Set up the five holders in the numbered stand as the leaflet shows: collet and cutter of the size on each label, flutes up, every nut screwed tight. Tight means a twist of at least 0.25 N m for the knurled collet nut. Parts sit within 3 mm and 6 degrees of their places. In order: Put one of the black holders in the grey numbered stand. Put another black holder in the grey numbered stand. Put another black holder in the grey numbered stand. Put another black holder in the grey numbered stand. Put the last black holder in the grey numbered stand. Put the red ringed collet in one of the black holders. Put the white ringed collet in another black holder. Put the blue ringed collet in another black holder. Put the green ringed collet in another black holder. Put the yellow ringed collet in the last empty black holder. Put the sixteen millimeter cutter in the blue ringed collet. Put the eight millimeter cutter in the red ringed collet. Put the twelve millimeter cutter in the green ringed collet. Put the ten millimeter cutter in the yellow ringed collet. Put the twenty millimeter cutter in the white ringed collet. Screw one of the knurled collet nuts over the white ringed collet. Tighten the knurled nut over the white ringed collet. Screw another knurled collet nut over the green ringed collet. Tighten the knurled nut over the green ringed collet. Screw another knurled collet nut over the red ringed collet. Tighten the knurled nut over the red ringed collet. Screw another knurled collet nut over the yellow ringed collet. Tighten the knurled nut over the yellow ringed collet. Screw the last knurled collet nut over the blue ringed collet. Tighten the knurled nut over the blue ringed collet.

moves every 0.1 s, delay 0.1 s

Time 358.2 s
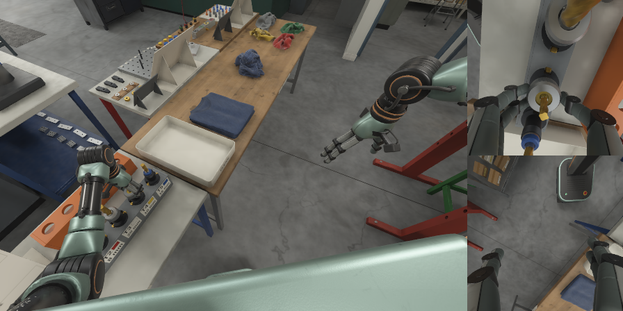C555 R584612332500600500401500484126t500425646i512574647m488574647e627517274 L398676331500600500405500532040t500528645i512470646m488472646e417620253

L502499497500531500500
L501499497499526500500
L501499497499520500500
L501499497500512500500
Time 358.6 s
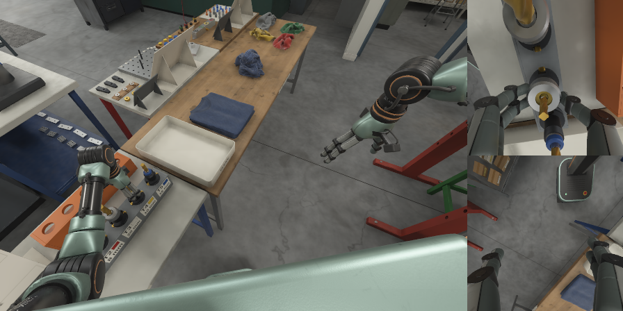C555 R584612332500600500401500484126t500425646i512574647m488574647e626517274 L399676331500600500429500570040t500529645i512469646m488472646e417620253

Lm500521494
hold
hold
L500499498500500500500
hold
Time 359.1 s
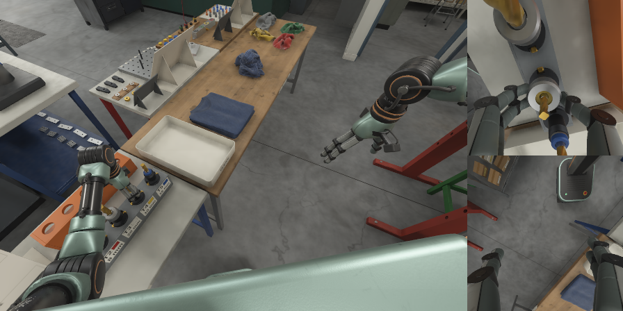C555 R584612332500600500401500484126t500425646i512574647m488574647e626517274 L399676331500600501431499573040t500529645i512469646m488473646e417620253

hold
hold
L500499499500500500500
hold
hold
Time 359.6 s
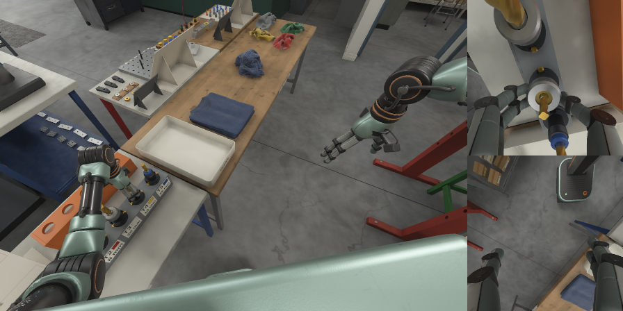C555 R584612332500600500401500484126t500425646i512574647m488574647e626517274 L399676332500600500431500572040t500528645i512469646m488473646e416620254

hold
L500499498t500481494i500514497m500515496
L500499497500502500500t500494498i500504499m500504499
L500498496t500501500i500499500m500499500
Lt500502500i500498500m500498500
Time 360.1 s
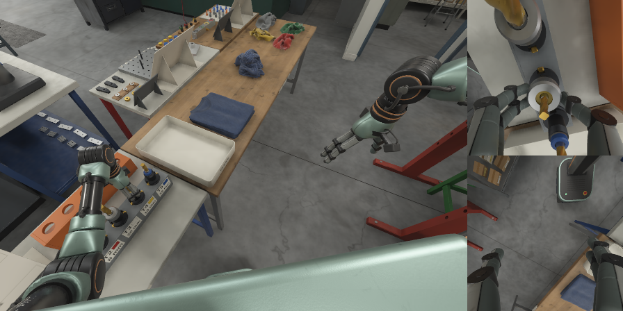C555 R584612332500600500401500484126t500425646i512574647m488574647e626517274 L399676332500600500431500572042t500530645i512469646m488472646e416620254

L500499497500501500500t500502500i500496500m500496500
Lt500503500i500495500m500495500
Lt500504500i500498500m500495500
L500499499
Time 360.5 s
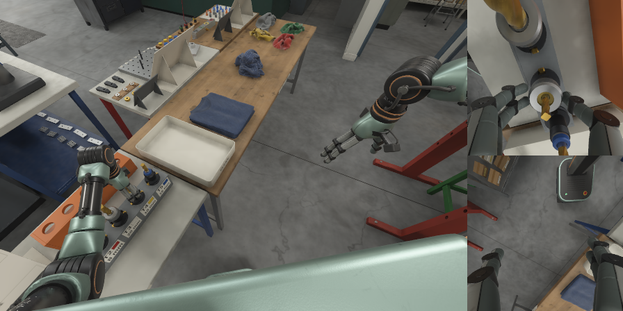C555 R584612332500600500401500484126t500425646i512574647m488574647e626517274 L399676331500600500432500573051t500534645i512465646m488468646e416620253

hold
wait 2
L500498499
L500496499t500502500i500498500m500497500
L500490499
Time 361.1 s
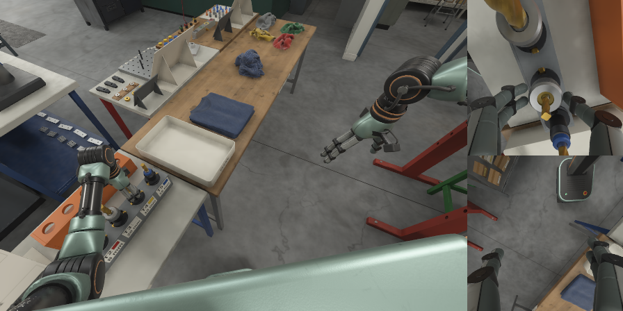C555 R584612332500600500401500484126t500425646i512574647m488574647e626517274 L399676331500600500432500573054t500536645i512465646m488466646e416620253

L499482499500498500500
L499473499500492500500
L498466498500485500500
L494468495500479500500
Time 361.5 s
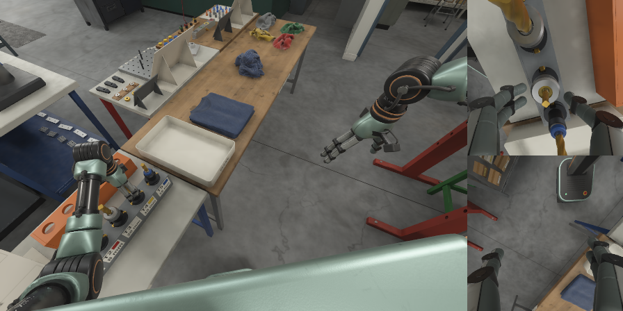C555 R584612332500600500401500484126t500425646i512574647m488574647e626517274 L399668331500600500426500568058t500538645i512463646m488463646e414620254

L488476490500476500500
L481489484500474499500
L472500480500472499500
L462509479500466500500
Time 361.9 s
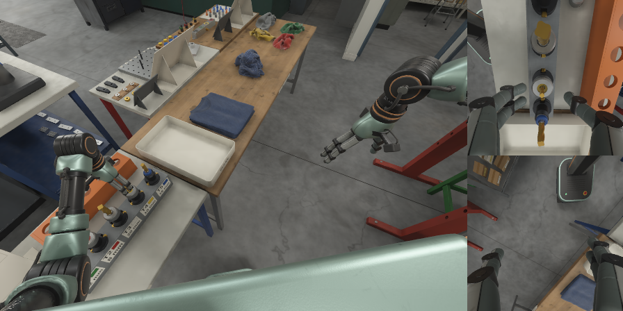C555 R584612332500600500401500484126t500425646i512574647m488574647e626517274 L393660327500600501408500538058t500538645i512463646m488463646e406618249

L455515480500461500500
L452520483500457500500
L455523486500457499500
L458526482500457500500
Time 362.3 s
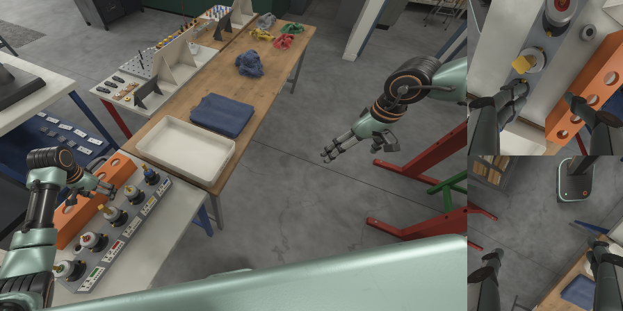C555 R584612332500600500401500484126t500425646i512574647m488574647e626517275 L377666321500600500400500490058t500538645i512463646m488463646e397614243

L462528476500457500500
L468529468500457501500
L472530464501457501500
L476530461501457500500
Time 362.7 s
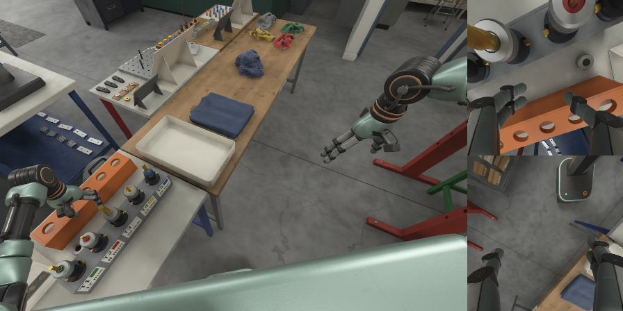C555 R584612332500600500401500484126t500425646i512574647m488574647e626517274 L361677311500600500425500434058t500538645i512463646m488463646e390610237

L478529460500458500500
L480526464500462500500
L482524467500464500500
L485520472500470500500
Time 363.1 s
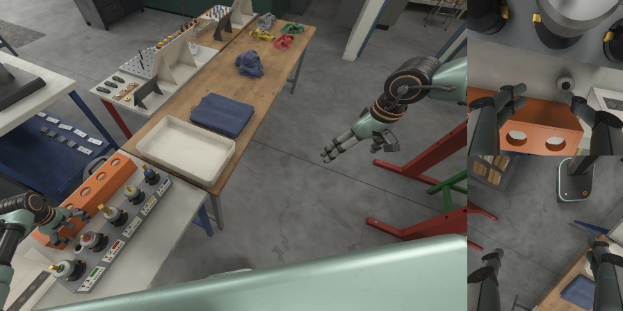C555 R584612332500600500401500484126t500425646i512574647m488574647e626517275 L352690296500600500475500403058t500538645i512463646m488463646e386608228

L487518475500474501500
L491517482500479501500
L495515489500484500500
L498512495500490500500
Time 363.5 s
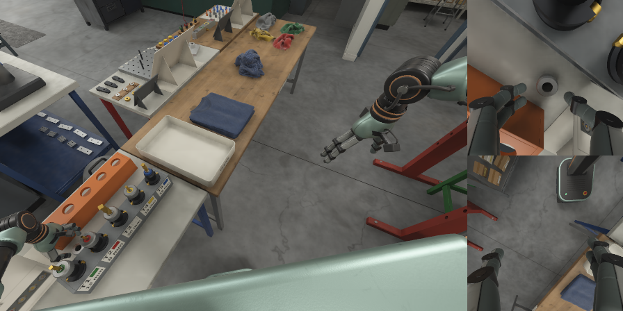C555 R584612332500600500401500484126t500425646i512574647m488574647e626517275 L346698286500600500514500401058t500538645i512463646m488463646e386607225

L499508498
L500504499500499500500
L501500499
hold
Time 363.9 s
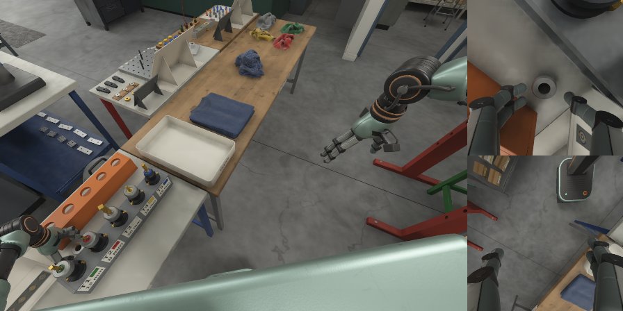C555 R584612332500600500401500484126t500425646i512574647m488574647e626517275 L345702285500600500523499403058t500538645i512463646m488463646e387609227

hold
hold
L500500499
L500507499
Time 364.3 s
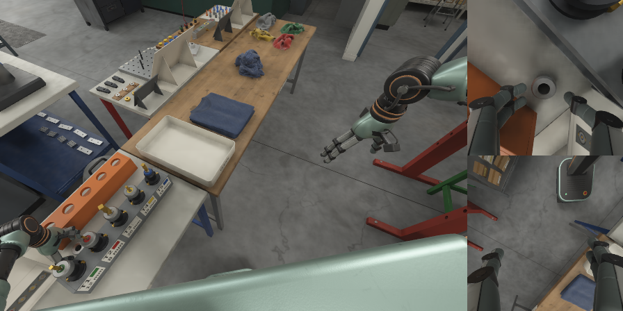C555 R584612332500600500401500484126t500425646i512574647m488574647e626517275 L345702285500600500523499403058t500538645i512463646m488463646e387608227

L500514499501500501500
L500518499
L500518498t500496500i500504500m500504500
L500515499t500492500i500506500m500507500
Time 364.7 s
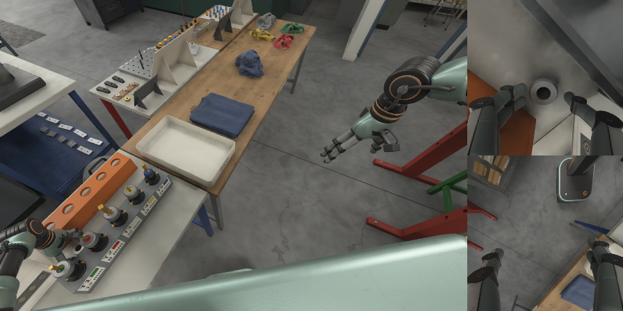C555 R584612332500600500401500484126t500425646i512574647m488574647e626517275 L345708285500600500523500403058t500538645i512463646m488463646e389610230

L500509499t500491498i500507499m500507499
L501504499t500498500i500502500m500502500
Lt500496500i500504500
Lt500490498i500507499m500507499
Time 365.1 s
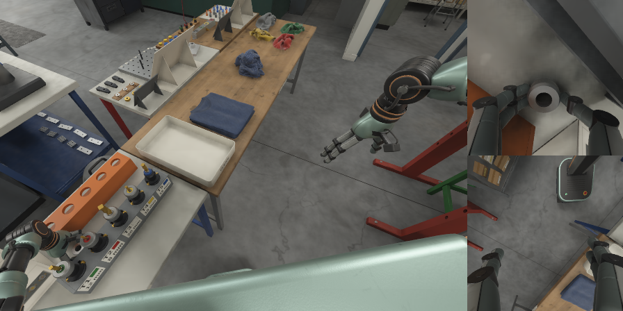C555 R584612332500600500401500484126t500425646i512574647m488574647e626517275 L345712284500600500523500403046t500532645i512468646m488468646e391611234

Lt500477493i500518496m500518496
Lt500467486i500527492m500528492
Lt500469487i500526492m500526492
L500495500500498500500t500470488
L500487500500494500500t500473489i500523493m500523493
L501475503500488500500t500474490i500522494m500522494
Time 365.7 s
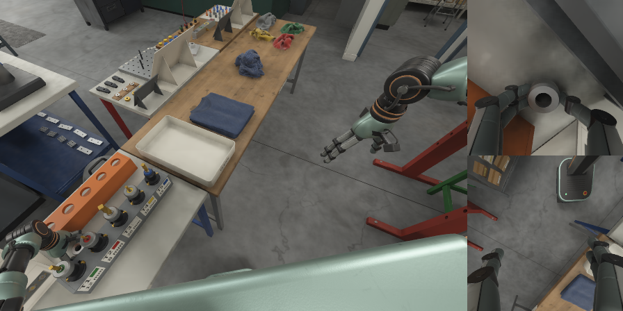C555 R584612332500600500401500484126t500425646i512574647m488574647e626517275 L345711284500600500525500403040t500528645i512471646m488470646e391611234

L505464506500480500500t500475491i500521494m500521494
L510459515500473500500t500476492i500520495m500520495
L516461525500468499500
L521465535501466499500t500477492i500519495
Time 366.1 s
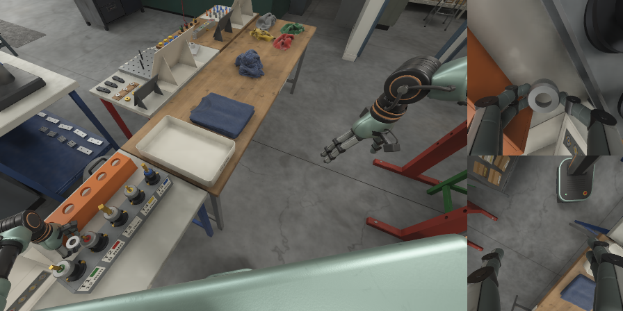C555 R584612332500600500401500484126t500425646i512574647m488574647e626517275 L348697289499600500554500416041t500528645i512470646m488470646e387608227

L523470540500466500500m500519495
L525471542500465500500
L525471542500465499500
L525471541501465499500
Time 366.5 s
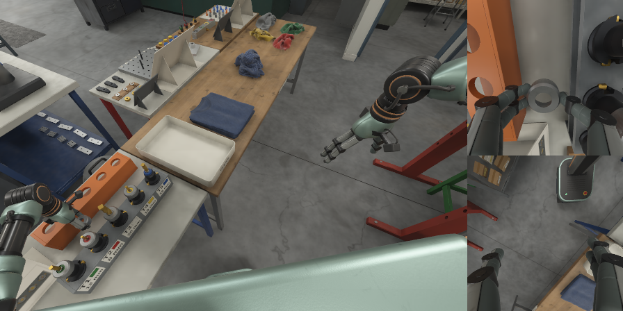C555 R584612332500600500401500484126t500425646i512574647m488574647e626516275 L358685306499600500587500452041t500528645i512470646m488470646e389610233

L525472541500465500500
L527472541500465500500t500478493
L528472540500465500500
L531471537500465500500
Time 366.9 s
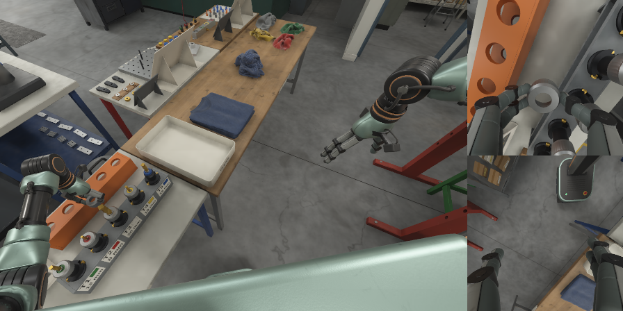C555 R584612332500600500401500484126t500425646i512574647m488574647e626517275 L368673323500600500600500500041t500528645i512471646m488470646e395612247

L534471532500466500500
L539471526500466500500
L543472520500465500500
L544474513501467500500t500478493i500518495m500518495
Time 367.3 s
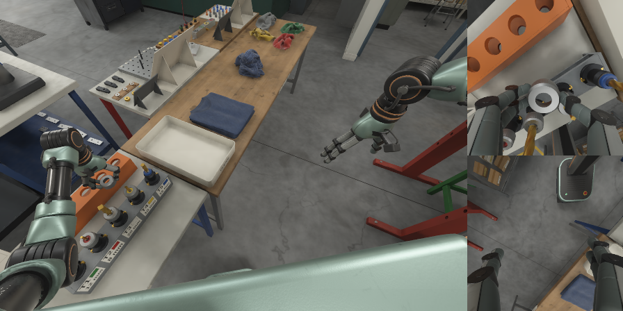C555 R584612332500600500401500484126t500425646i512574647m488574647e626517274 L383662336500600500588500547041t500528645i512471646m488470646e404612259

L543476508501469500500
L539479504500472500500
L535483502499475499500
L529488501500479499500
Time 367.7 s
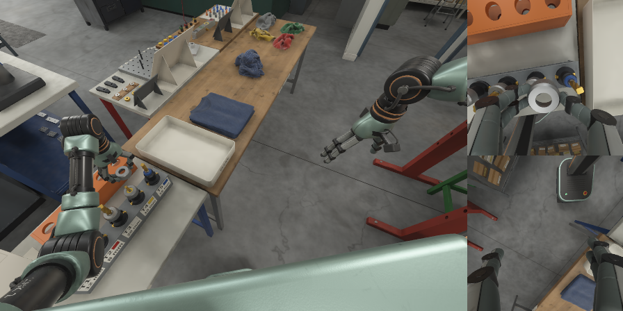C555 R584612332500600500401500484126t500425646i512574647m488574647e626517274 L400653340499600500560500580041t500528645i512471646m488470646e415615264

L523494500500484500500
L514500499500489500500
L507504499500494500500
L502505499
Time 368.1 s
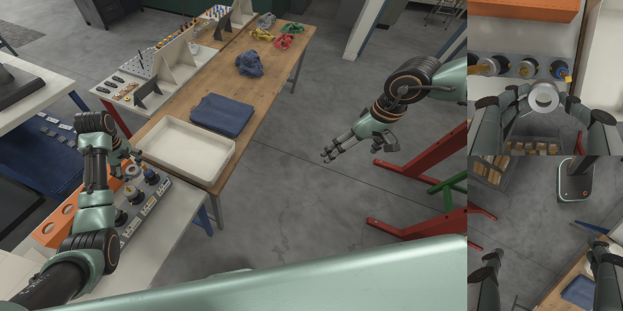C555 R584612332500600500401500484126t500425646i512574647m488574647e626517274 L409652341500600500541500591041t500528645i512471646m488470646e423617265

hold
L499500498500500499500
hold
hold
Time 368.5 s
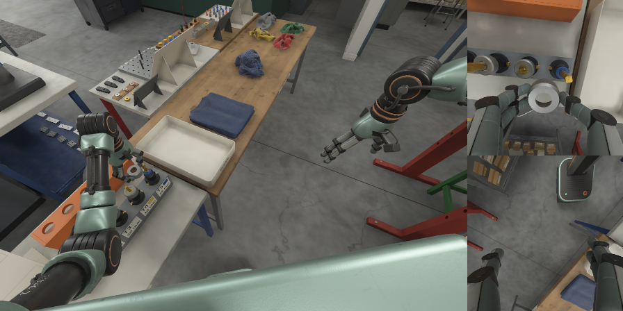C555 R584612332500600500401500484126t500425646i512574647m488574647e626517274 L409653341500600500541500591041t500528645i512471646m488470646e423617265

B503497505
B513490519
B526481536
B534475546
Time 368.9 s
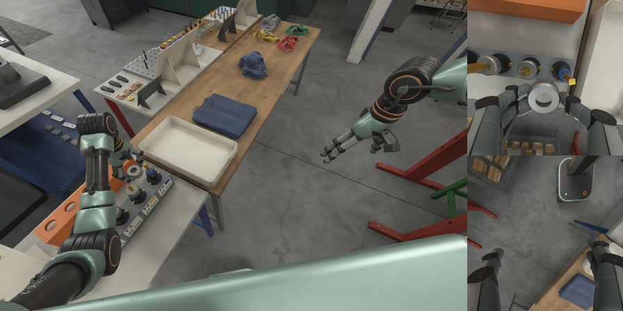C554 R584611333500600501401500484126t500425646i512574647m488574647e627517274 L409652342501600501541499591041t500528645i512471646m488470646e423617268

B532475544
B522483530
hold
L496495489501500500500
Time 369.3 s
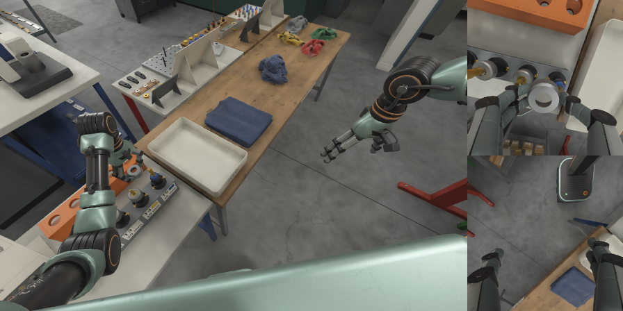C555 R584613330500600498401499484126t500425646i512574647m488574647e624516269 L408653339500600499541501591041t500528645i512471646m488470646e421616260

hold
hold
hold
hold
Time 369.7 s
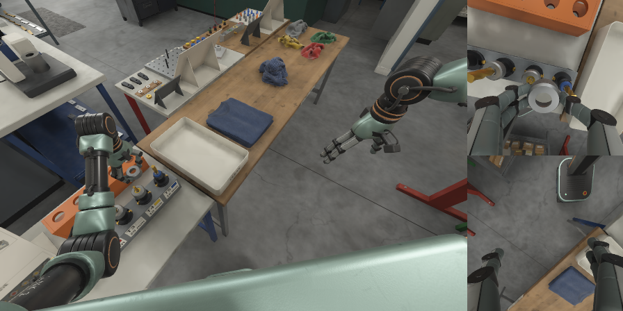C554 R584611333500600501401500484126t500425646i512574647m488574647e627517277 L409652342500600501541499591041t500528645i512471646m488470646e424617268

hold
hold
hold
hold
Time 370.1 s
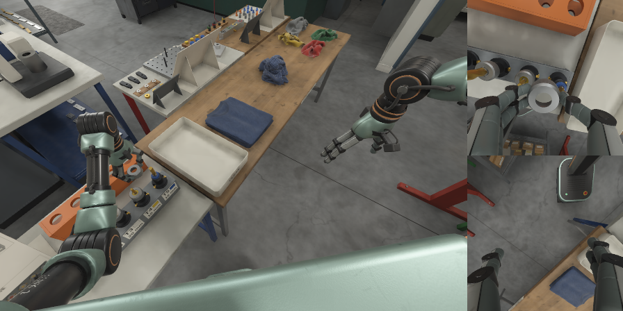C555 R584612331500600499401500484126t500425646i512574647m488574647e626517273 L409653340500600500541500591041t500528645i512471646m488470646e422617264

L504497501501494500500
L511499510500488500500
L517499516500484500500
R502501502 L518499517500482500500
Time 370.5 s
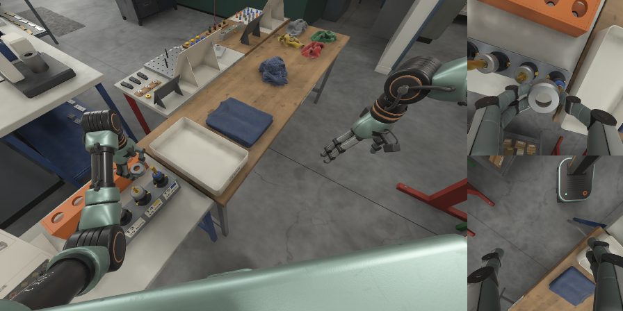C555 R584612332500600500401500484126t500425646i512574647m488574647e626517275 L412653344500600500530500595041t500528645i512471646m488470646e425616268

L516502514500482500500
L512505509501484500500
L507506503501489500500
L503506500501494500500
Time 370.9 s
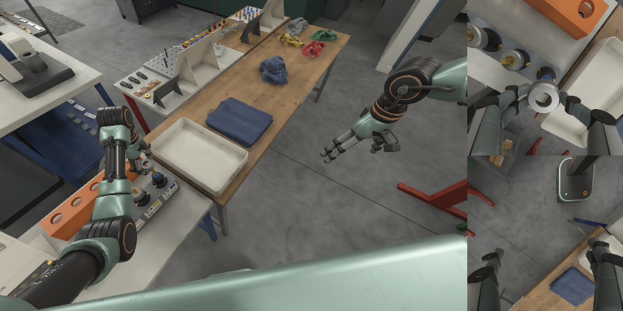C555 R584612332500600500401500484126t500425646i512574647m488574647e626517274 L418654349500600500507500600041t500528645i512471646m488470646e430614271

R499498497 L500504499
hold
hold
hold
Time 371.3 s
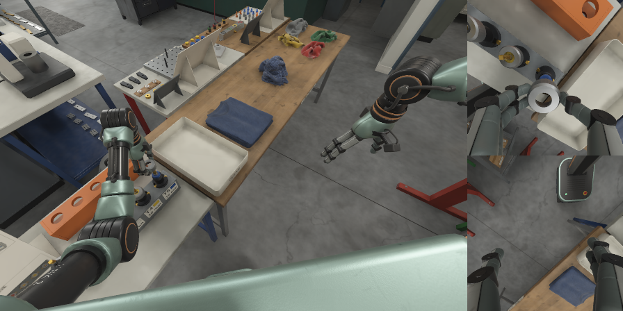C555 R584612332500600500401500484126t500425646i512574647m488574647e626517274 L419656349500600501503499600041t500528645i512471646m488470646e432614272

hold
hold
hold
L498499497
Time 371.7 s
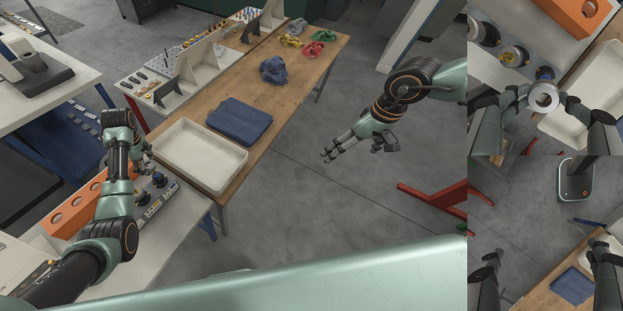C555 R584612332500600500401500484126t500425646i512574647m488574647e626517274 L419656349500600501504499600041t500528645i512471646m488470646e431614272

hold
hold
hold
hold
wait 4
